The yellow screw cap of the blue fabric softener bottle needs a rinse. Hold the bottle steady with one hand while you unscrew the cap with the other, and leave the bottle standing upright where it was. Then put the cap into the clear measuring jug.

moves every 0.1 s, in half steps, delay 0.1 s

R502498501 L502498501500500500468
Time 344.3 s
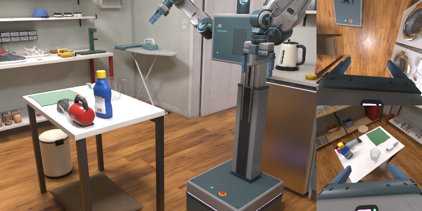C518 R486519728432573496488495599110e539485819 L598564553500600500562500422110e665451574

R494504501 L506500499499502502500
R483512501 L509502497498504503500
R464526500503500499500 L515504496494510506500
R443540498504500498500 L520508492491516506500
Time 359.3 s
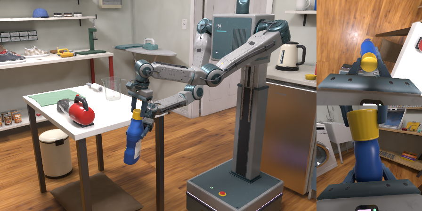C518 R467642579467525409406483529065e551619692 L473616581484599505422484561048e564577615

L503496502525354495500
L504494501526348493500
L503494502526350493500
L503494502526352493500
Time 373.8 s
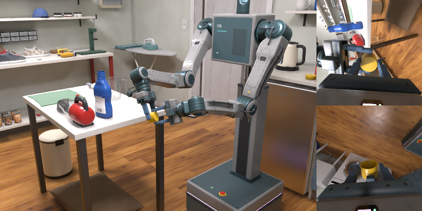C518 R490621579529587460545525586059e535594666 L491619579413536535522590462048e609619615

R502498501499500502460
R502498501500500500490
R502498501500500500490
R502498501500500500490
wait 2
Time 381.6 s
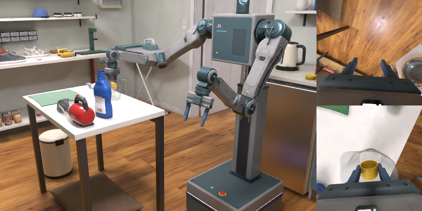C518 R419624741493600500550504587048e503585779 L535620559473594481587516453070e608619617

R503518499
R503506499500500500511
R503500499
hold
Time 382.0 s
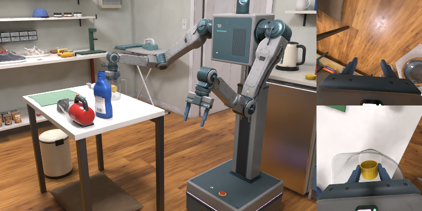C518 R419628741493600500550503587048e504587778 L535620559473594481587516454070e608619617

hold
hold
hold
hold
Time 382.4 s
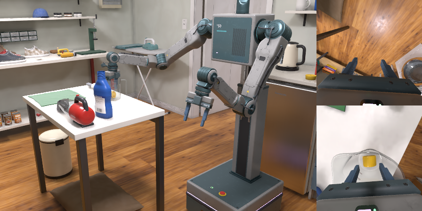C518 R419628741493600500550503587059e504587778 L535620560473594481587516454070e608619617

hold
R503480499
R503460499
R503428499
R504404501
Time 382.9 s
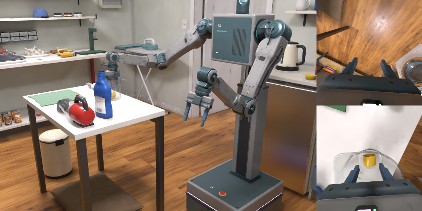C518 R419627740493600500550503587059e504587778 L535620560473594481587516454070e608619617

R509384501501500503500
R516378498500500507500
R529378500501500513500
R542386499501500520500
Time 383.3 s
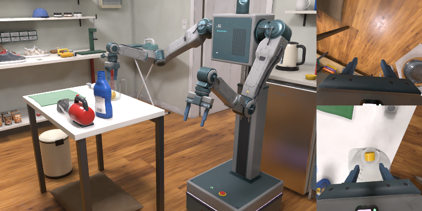C518 R420611740492600500550504587059e501580781 L535620559473594481587516454070e608619617

R548406501501500520500
R546428500499500519500
R533456498499500512500
R518476498
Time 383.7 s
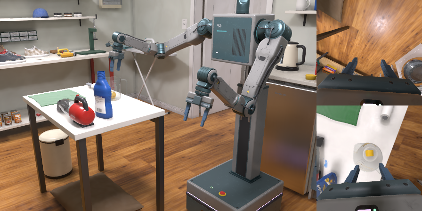C518 R426595741481598501549508587059e503569794 L536620560473594481587516453070e608619617

hold
R504496498
hold
hold
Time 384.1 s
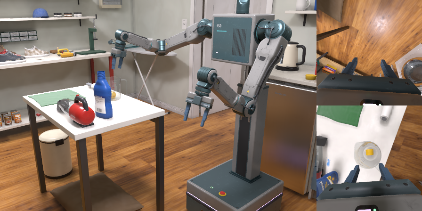C518 R428592740479598501549510587059e504566797 L535620559473594481587516454070e608619617

hold
hold
R504496501
hold
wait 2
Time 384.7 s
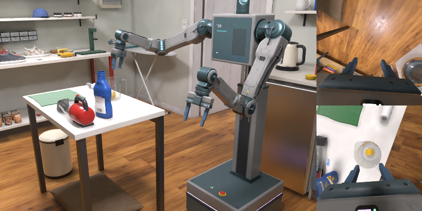C518 R428592740479598501549510587059e504565797 L535620559473594481587516453070e608619617

hold
hold
R503498502
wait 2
R504496501
hold
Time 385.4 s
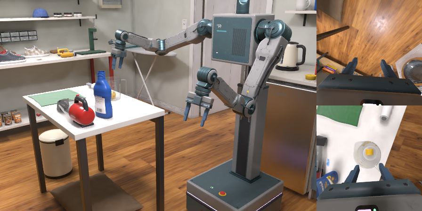C518 R428592740479598501549510587059e504565797 L535620560473594481587516454070e608619617

hold
hold
hold
hold
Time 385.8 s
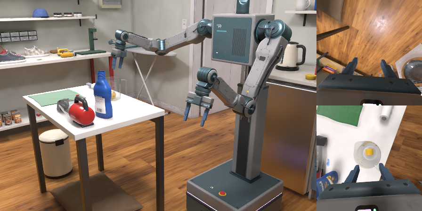C518 R428592740479598501549510587059e504565798 L535620559473594481587516454070e608619617

hold
hold
hold
hold
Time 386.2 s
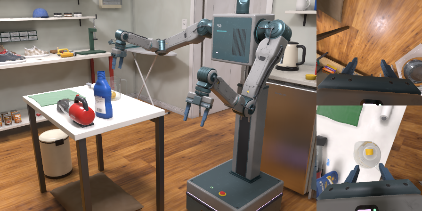C518 R428592740479598501549510587059e504565798 L535620559473594481587516454070e608619617

done
